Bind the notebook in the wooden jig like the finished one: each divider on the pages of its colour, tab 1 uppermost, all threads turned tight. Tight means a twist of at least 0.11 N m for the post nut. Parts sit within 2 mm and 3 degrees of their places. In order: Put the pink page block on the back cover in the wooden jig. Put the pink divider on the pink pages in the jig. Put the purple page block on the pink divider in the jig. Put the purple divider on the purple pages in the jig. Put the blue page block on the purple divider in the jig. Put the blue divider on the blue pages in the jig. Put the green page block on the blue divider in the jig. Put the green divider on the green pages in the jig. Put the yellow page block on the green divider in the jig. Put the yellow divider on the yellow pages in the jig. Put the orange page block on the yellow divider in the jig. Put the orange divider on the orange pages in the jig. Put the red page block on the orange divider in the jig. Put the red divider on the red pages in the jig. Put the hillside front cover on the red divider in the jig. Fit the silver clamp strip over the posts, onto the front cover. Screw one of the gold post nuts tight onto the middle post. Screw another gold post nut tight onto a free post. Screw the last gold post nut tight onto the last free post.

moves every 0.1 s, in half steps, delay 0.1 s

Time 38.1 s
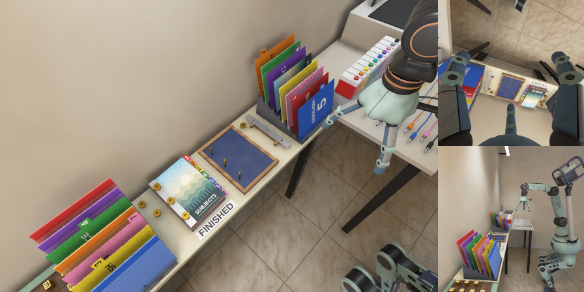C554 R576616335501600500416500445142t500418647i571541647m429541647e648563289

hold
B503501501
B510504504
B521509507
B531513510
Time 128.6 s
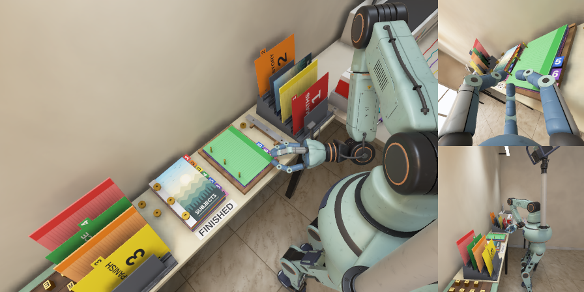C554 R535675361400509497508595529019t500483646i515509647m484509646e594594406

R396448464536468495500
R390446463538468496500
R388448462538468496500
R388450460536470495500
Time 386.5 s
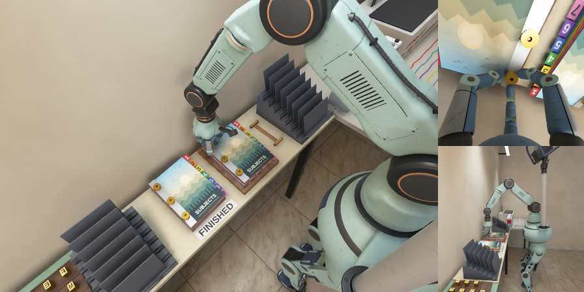C554 R485681378500600500423500436027t500478646i519511647m481510647e532549352

R500500500502388501500
R500500500502388501500
R500500500501386498500
R500500500501388498500
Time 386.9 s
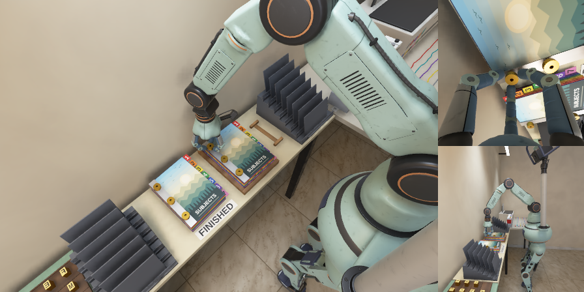C554 R485681378500600500497500400028t500478646i519511647m481511647e532549352

R500500500500386500500
R500500500502394501500
R500500500502434501500
R500500500500478500500
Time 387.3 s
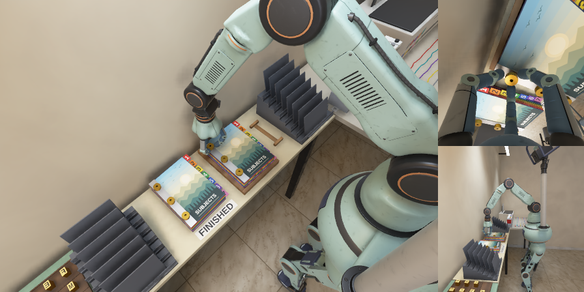C554 R485681378500600500569500428028t500478646i519511647m481511647e532549352

hold
hold
Rt500504500i496497500m504497500
hold
Rt500504500i496497500m504497500
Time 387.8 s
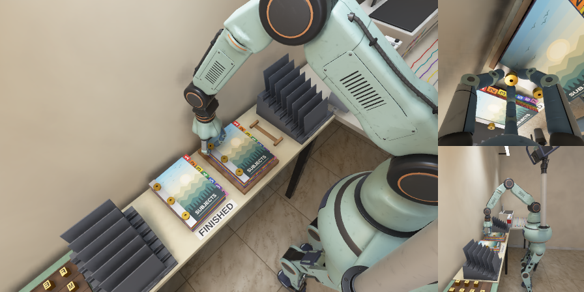C554 R485681378500600500572500430026t500479646i518511647m482510647e532549352

Rt500504500i495498500m500500499
Rt500501500i499500499m502499499
Rt500503498i494497497m507496497
Rt500506497i491495495m512493495
Rm511494495
R500500500500508500500
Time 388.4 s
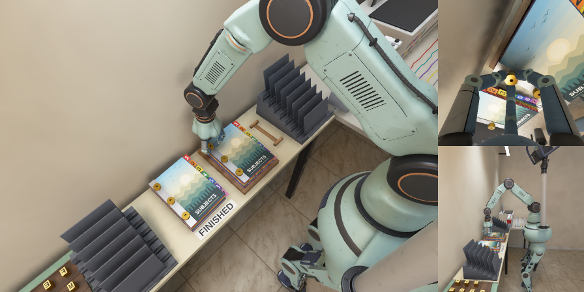C554 R485681378500600500572500430019t500483646i515508646m484509647e532549352

R500500500500546500500
R500500500500588500500
R500500500500610500500t500506497i490496495
R500500500499612502500t500507497i488496495m510492495
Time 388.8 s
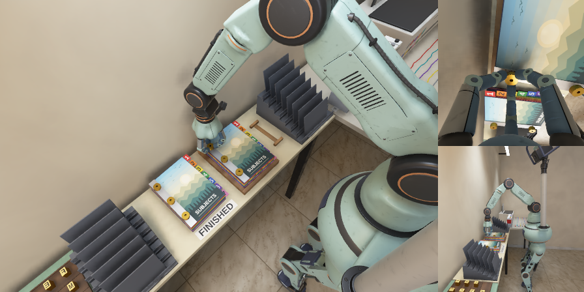C554 R485681378500600500535500406018t500483646i515507646m485510647e532549352

R500500500499614502500t500508497i487495494m511492494
R498500501498614499500t500508496i486495493m512491493
R498500501498614499500
R498500501500614500500m511492494
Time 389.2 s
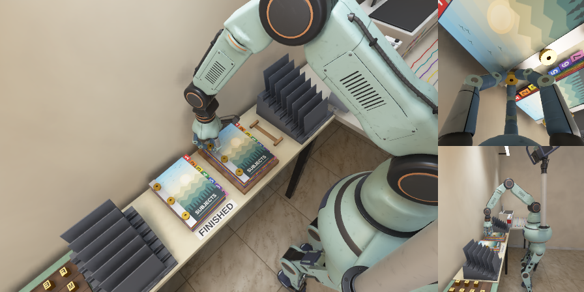C554 R485681378500600500452500412018t500484646i516507646m486509646e532550352

R498498499499612502500
R498498501499614502500
R499500502500616500500
R498500501500614500500
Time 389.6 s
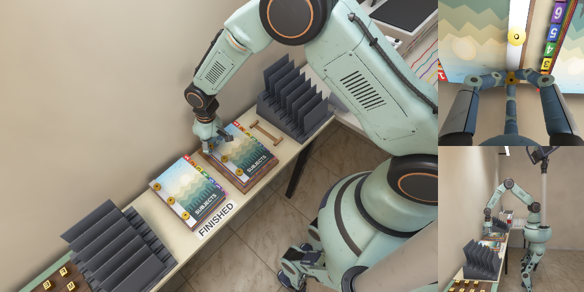C554 R485681377500600500402500478018t500483646i516507646m486509646e532549352

R498498501499612502500
R499498502499614502500
R499498502499614502500t500509496i486497494m510492495
R499498502500614500500
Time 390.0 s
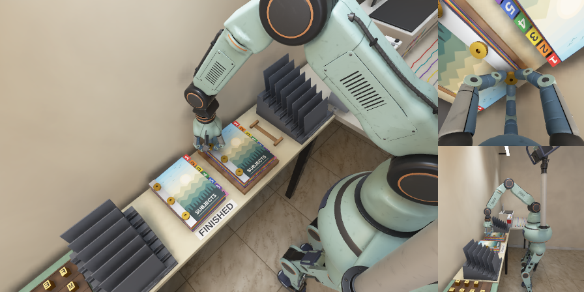C554 R485681377500600500419500559018t500483646i515507646m486508646e532549352

R499498504500614500500
R499500504499614502500
R499500502499614502500
R499498502499606502500
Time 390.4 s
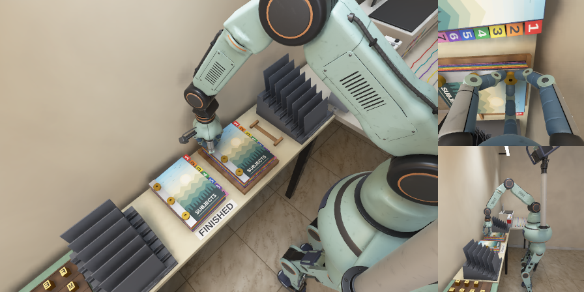C554 R485681377500600500492500600018t500482646i515507646m485507647e532549352

R499498502500566500500
R499498502500522500500
Rt500510496m512494494
hold
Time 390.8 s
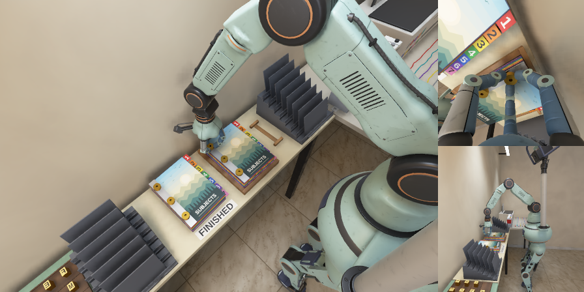C554 R485681377500600500532500595018t500482646i514508646m484507647e532549352

R499500502500492500500t500508497i491497496m510496496
R499500502500452500500t500502499i497499499m503498499
R501498502500410500500t500499500i501500500m499500500
R501500502500390500500t500497500i503501500m498502500
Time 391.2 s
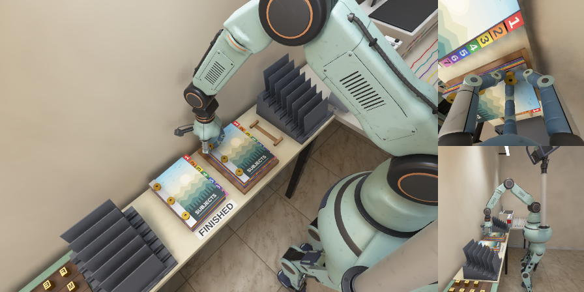C554 R485681377500600500508500600019t500482646i514508647m483506647e532549352

R500500500502386501500t500497500m498503500
R500500500502388501500
R500500500501388498500i501500500
R500500500501388498500t500501500i502501500m499502500
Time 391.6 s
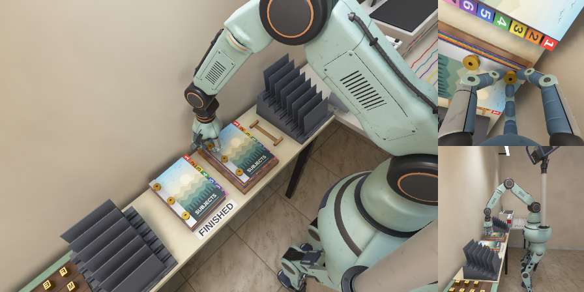C554 R485681378500600500430500572025t500478647i517509646m481509647e532549352

R500500500500388500500t500501500
R500500500500388500500
R500500500500386500500t500499500
R500500500502386501500m500501499
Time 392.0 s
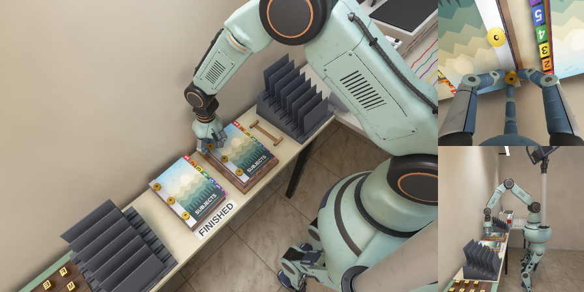C554 R485681378500600500400500495027t500479647i518510646m480510647e532549352

R500500500502386499500i500501500m501501499
R500500500501386498500
R500502500500388500500
R500502500500388500500
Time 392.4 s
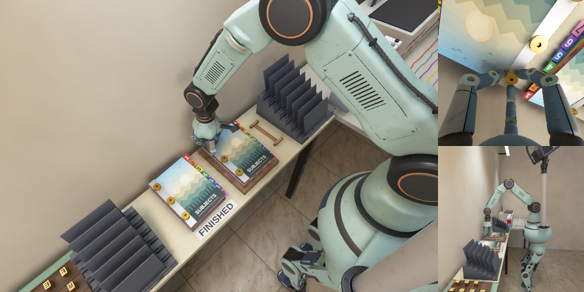C554 R485681378500600500431500428028t500478647i518511646m481511646e532550352

R500500500502388501500
R500500500502386501500
R500500500502386499500
R500500500501386498500
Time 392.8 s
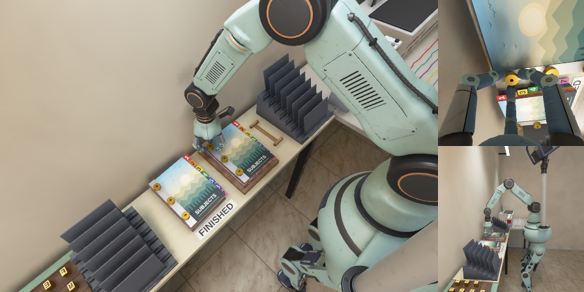C554 R485681378500600500519500402028t500478647i518511646m481511646e532549352

R500500500500396500500
R500500500500436500500
R500500500500476500500
hold
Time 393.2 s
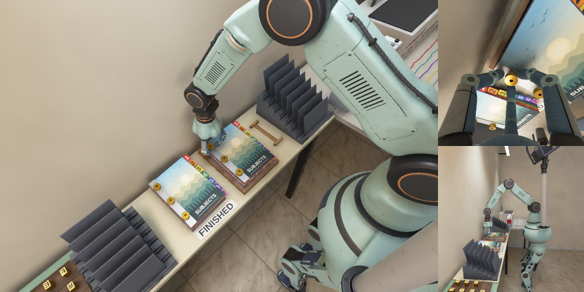C554 R485681378500600500572500430028t500478647i518511646m481511646e532550352

hold
Rt500505500i496497500m504498500
hold
Rt500505500i496497500m504498500
Rt500505500i498499500m499500500
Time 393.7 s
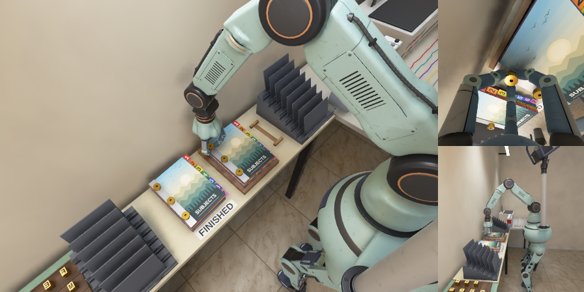C554 R485681378500600500572500431022t500482647i516509647m483510647e532550352

Rt500502499i497498498m503498498
Rt500505497i492495496m508495496
R500500500500508500500t500506496i490494495m510494495
R500500500500548500500i491495496
R500498500500590500500m509495496
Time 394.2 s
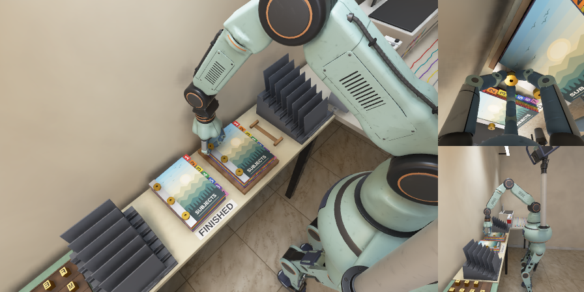C554 R485681378500600500570500429019t500484646i515508646m484510646e532550352

R500498500500610500500i490496495
R500498500500614500500t500507497i489495494m510494495
R500498500499614502500t500508497i487494494m511493495
R498498499499614502500t500509496i487494493m511493494
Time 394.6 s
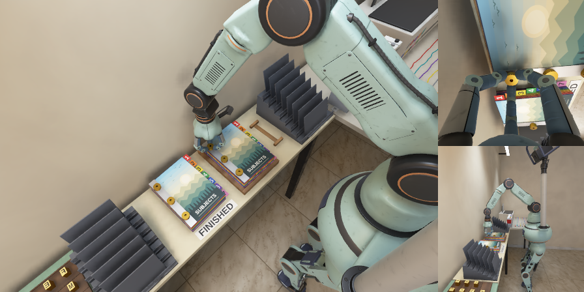C554 R485681378500600500503500400019t500484646i515508646m484510646e532550352

R498498501500614500500
R499498502498612499500m510493495
R498498499499614502500i486495493
R498498501499614502500
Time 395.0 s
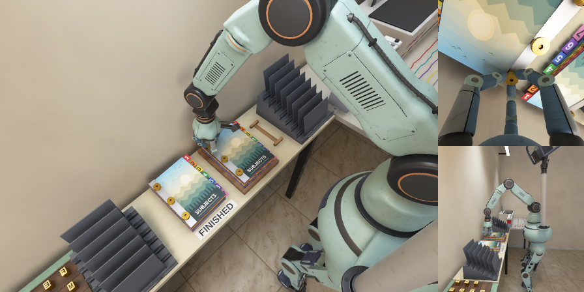C554 R485681378500600500427500432018t500484646i516508646m485509646e532550352

R498498501500614500500
R498498501500614500500
R498498501499614502500
R498498501499614502500
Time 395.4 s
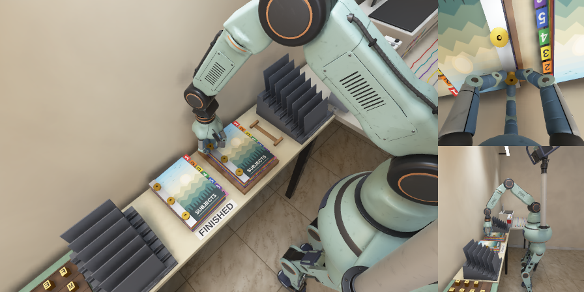C554 R485681377501600500400501500018t500484646i516508646m485509646e532550352

R499498502499614502500
R498498501499614502500
R498498501499614502500
R499498504500614500500
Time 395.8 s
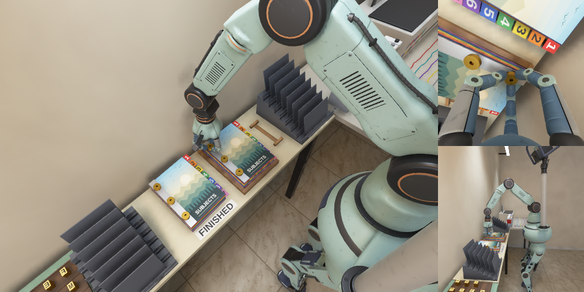C554 R485681377500600500443500582018t500483646i515507646m485508646e532550352

R499498504500614500500
R499498502499604502500
R499498502499564502500
R499498502500524500500
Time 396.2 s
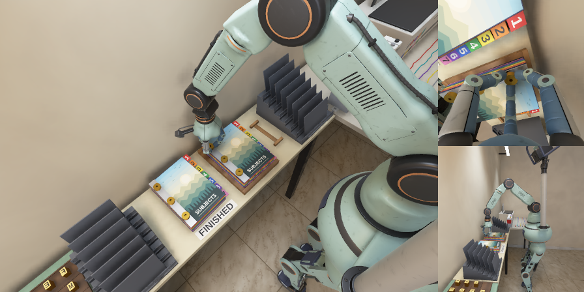C554 R485681377500600500522500597018t500483646i515507646m484508646e532550352

hold
hold
R499498502500450500500t500508497i490497496m508496496
R499498502500402500500t500503499i497499499m503499499
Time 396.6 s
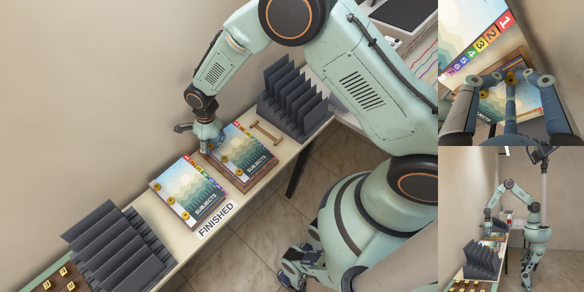C554 R485681377500600500533500594018t500483646i515508646m484508646e532550352

R499498502500388500500t500499500i502500500m500501500
R501498502502386501500t500497500i503501500m498502500
R501500502502384501500t500497500i503501500
R500500500500386500500
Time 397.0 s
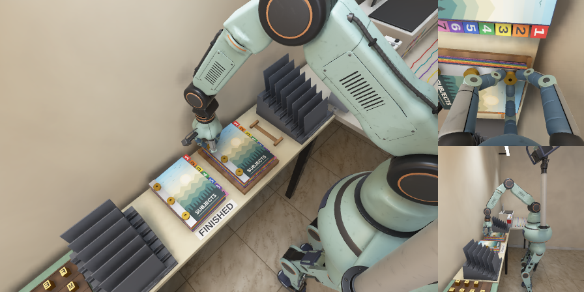C554 R485681378500600500457500590022t500480647i516509646m483509646e532549352

R500500500501386498500t500500499
R500500500501388498500
R500500500500388500500t500499500i501501500m500501500
R500500500500388500500
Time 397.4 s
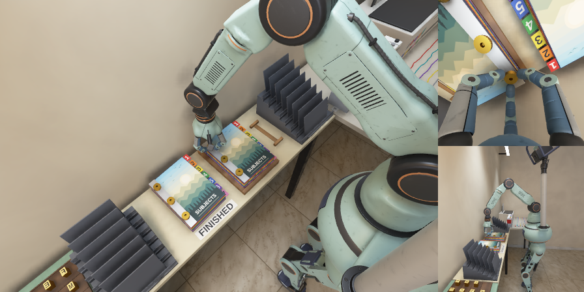C554 R485681378500600500403500526026t500479646i518510647m481510646e532550352

R500500500502386501500
R500500500502386499500
R500500500501386498500
R500500500501384498500
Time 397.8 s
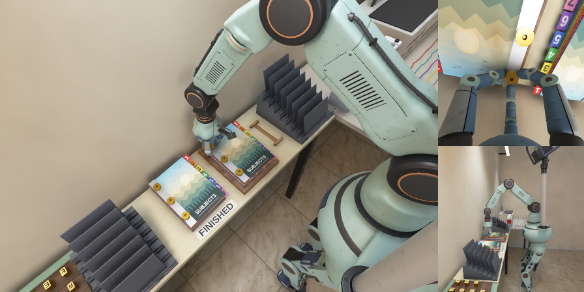C554 R485681378500600500411500454027t500478647i519510647m481510647e532549352

R500500500500386500500
R500500500500388500500
R500500500502386501500
R500500500502386501500
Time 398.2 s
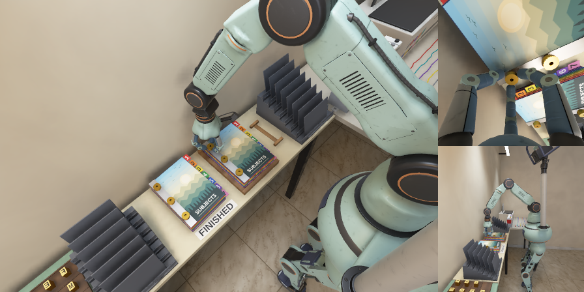C554 R485681378500600500487500401027t500478647i519510647m481510647e532550352

R500500500500386500500
R500500500501394498500
R500500500502434501500
R500500500500476500500
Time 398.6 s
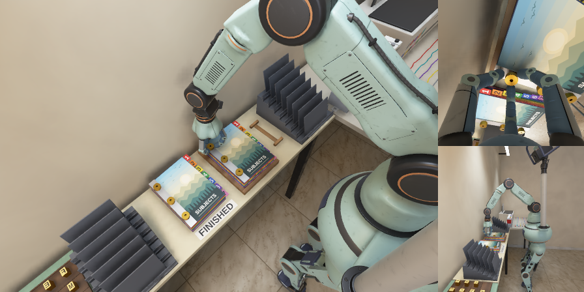C554 R485681378500600500565500424027t500478647i519510647m481510647e532550352

R500500500500496500500
hold
hold
Rt500505500i496498500m504498500
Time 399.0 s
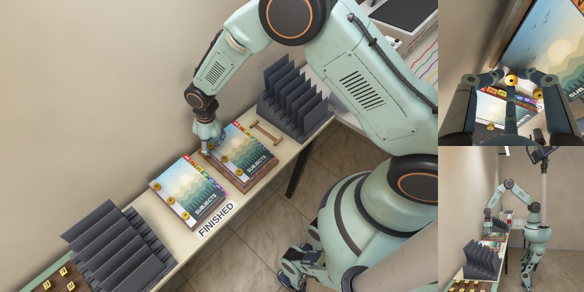C554 R485681378500600500572500431027t500478647i519510647m481510647e532550352

hold
Rt500505500i495498500m504498500
Rt500505500i495498500m500500499
Rt500503499i497498498m504498498
R500500500t500506497i492495496m509495496
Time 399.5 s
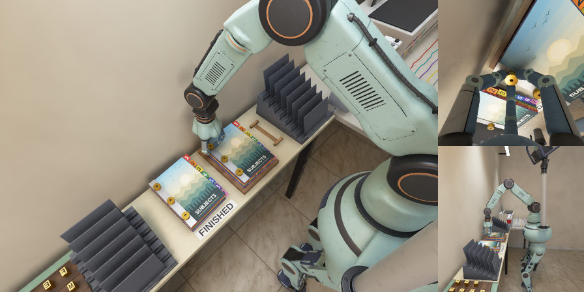C554 R485681378500600500572500431020t500483647i516509647m483509647e532549352

R500500500500508500500t500506496i491495495m511494495
R500500500500548500500
R500500500500588500500m509495496
R500498500500608500500t500507497m509494496
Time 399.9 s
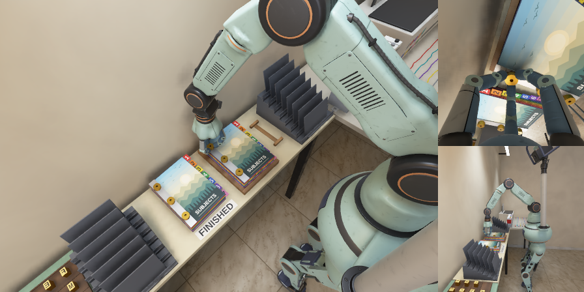C554 R485681378500600500561500420018t500484646i515508647m485509646e532550352

R500498500499612502500t500508497i489495494m510493495
R500498500499614502500t500509496i488495493m511492494
R500498500498614499500i487495493
R498498499498614499500
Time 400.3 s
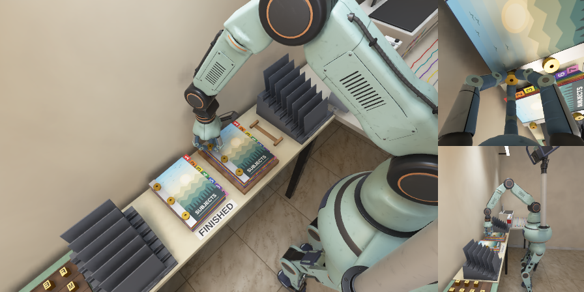C554 R485681378500600500483500402018t500484646i515508646m485509646e532549352

R498498501499614502500
R498498501499614502500
R498498501500614500500
R498498501500614500500
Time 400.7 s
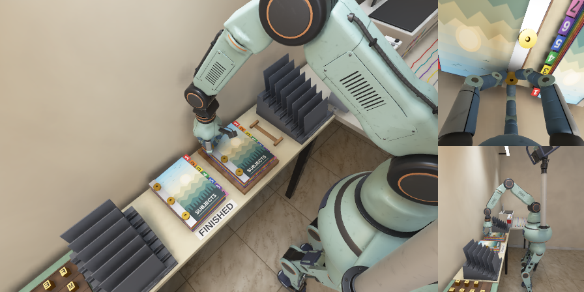C554 R485681378500600500409500458018t500484646i516507646m486509646e532550352

R498498501499612502500
R498498501499614502500
R498498501499614502500
R498498501499614502500i486496494m509493495
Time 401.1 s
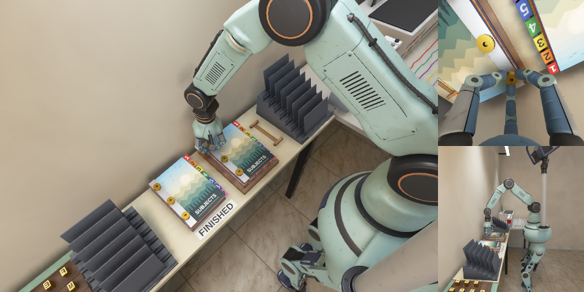C554 R485681377500600500408500540018t500483646i516507646m486508646e532550352

R498498501499614502500
R499498502499612502500
R499498504500614500500
R499498504498614499500
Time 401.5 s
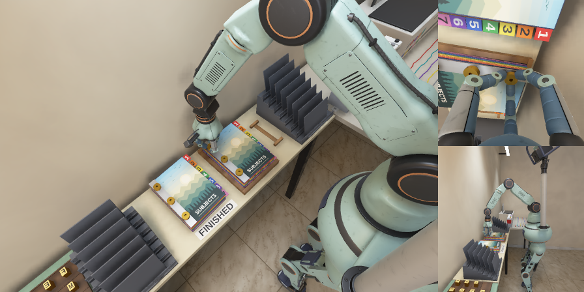C554 R485681377500600500470500596018t500483647i515507646m485507646e532549352

R499498502499606502500
R499498502499566502500
R499498502500524500500
hold
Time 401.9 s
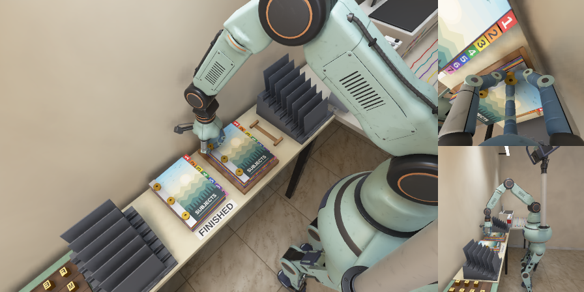C554 R485681377500600499531501595018t500483647i514508646m484507646e532550352

Rt500511495i488496494m512495494
R499498502500490500500t500508497i491497496m509496496
R499498502502452501500t500503499i497499499m503499499
R501498502502410501500t500499500i501500500m499500500
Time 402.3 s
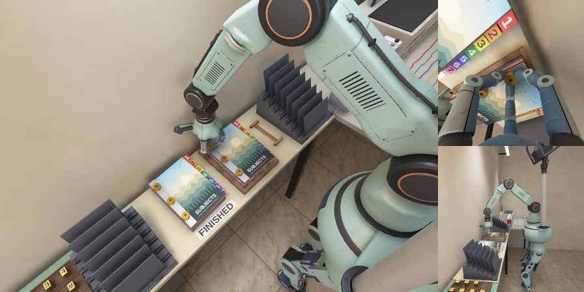C554 R485681377500600500530500596018t500483647i514508646m484507646e532550352

R501498502500388500500t500497500i503501500m498502500
R499500502500384500500t500497500i503501500m498503500
R500500500500386500500
R500500500501388498500
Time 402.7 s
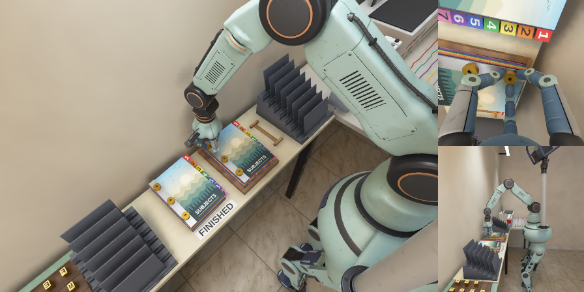C554 R485681378500600500447500585025t500479647i517510647m481509647e532550352

R500500500502386499500i501501500
R500500500500388500500i501501500m500501500
R500500500500388500500i501501500
R500500500500386500500m500501500
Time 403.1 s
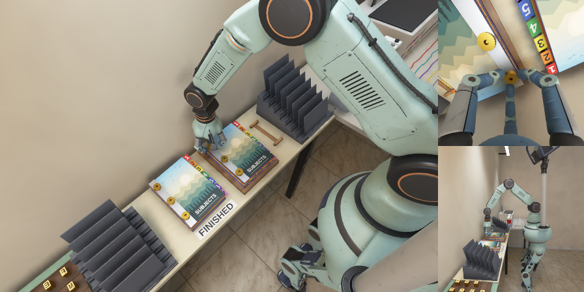C554 R485681378500600500401500516027t500479647i518510647m481510647e532550352

R500500500500386500500t500499500
R500500500502386501500m500501500
R500500500502388501500
R500500500502386499500
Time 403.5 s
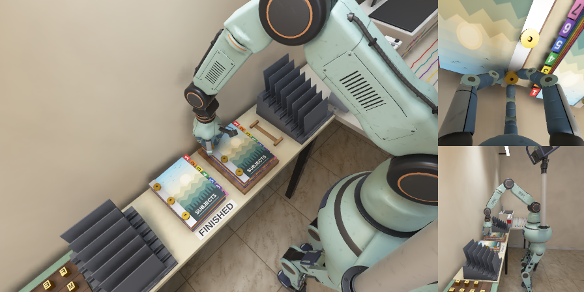C554 R485681378500600500423500436028t500478647i519511647m481511647e532550353

R500500500501386498500
R500500500501386498500
R500500500500386500500
R500500500500388500500
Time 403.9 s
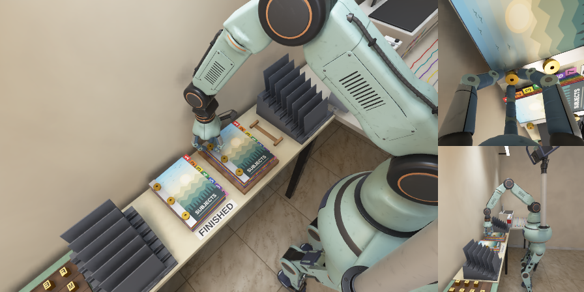C554 R485681378500600500497500400028t500478647i519511647m481511647e532550352

R500500500502386501500
R500500500502396501500
R500500500500436500500
R500500500500476500500
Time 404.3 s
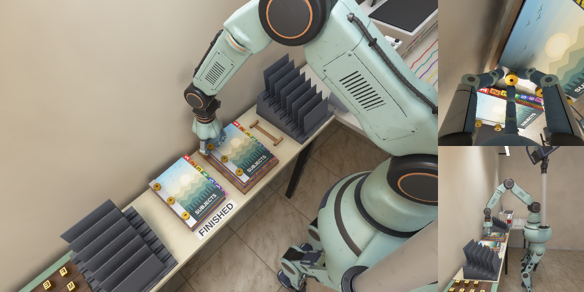C554 R485681378500600500569500427028t500478647i519511647m481511647e532550352

hold
hold
Rt500506500i495497500m505497500
hold
Rt500506500i495497500m505497500
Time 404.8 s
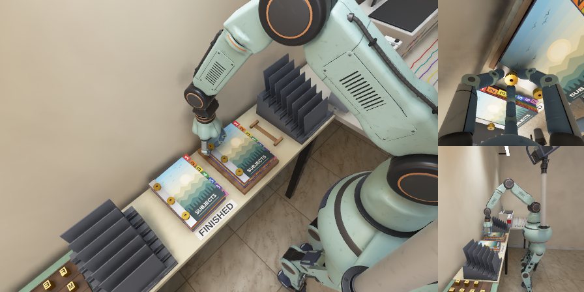C554 R485681378500600500572500431026t500479647i518510647m482510647e532550352

Rt500506499i499500499m501500499
Rt500504498i495497497m506497497
R500500500t500507497i490494495m511494495
Rt500510495i486492493m515491492
hold
R500500500500508500500m514493493
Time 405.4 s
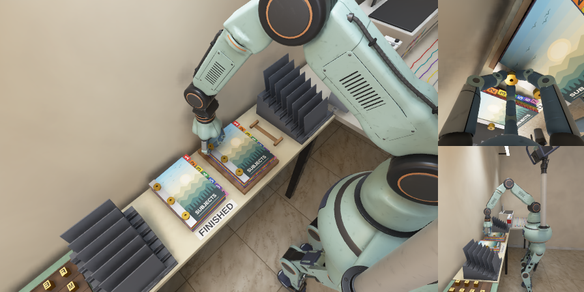C554 R485681378500600500572500431018t500484647i515509647m484509647e532550352

R500498500500546500500
R500498500500586500500
R500498500500602500500
R500498500498602499500
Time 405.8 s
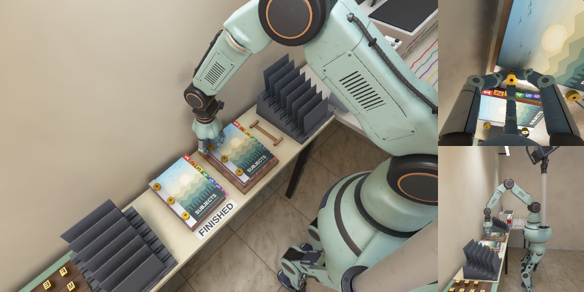C554 R485681378500600500545500411018t500484647i515508647m485509647e532550352

R500498500498584501500
R500498500500566500500
R500498500500556500500t500508496i487495494m510493495
R500498500500554500500t500507497i489497495m508494496
